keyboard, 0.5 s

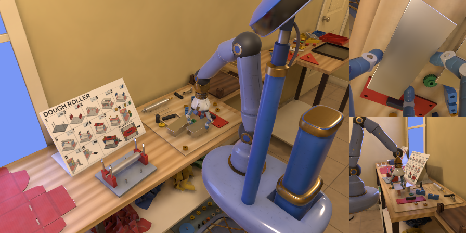R 119 838 1130, 0 100 0, -65 0 76, 70, tips 0 -47 146, 35 22 146, -35 22 146. Base. Camera 909, 0 58 82, 100 1 0

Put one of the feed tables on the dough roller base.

> r26 x15 index 1 -1 -1 middle -2 -2 0
